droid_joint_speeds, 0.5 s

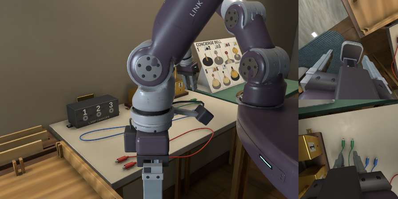R joints 66 35 15 86 -24 43 89, 204 -644 89, -24 -14 -96, -67 74 6, 32. L joints -9 14 13 119 1 34 7, 394 122 138, 0 0 -100, 0 -100 0, 94. Torso joints 659. Base. Camera 395 483 434, 1 -94 -34, -100 -1 -1

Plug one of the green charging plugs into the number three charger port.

[0.08, 0.20, 0.00, -0.21, -0.06, 0.01, 0.32, 0.66, 0.01, 0.00, 0.00, 0.00, 0.00, 0.00, -0.01, 0.00, 0.000, -0.001, -0.001, 0.002]
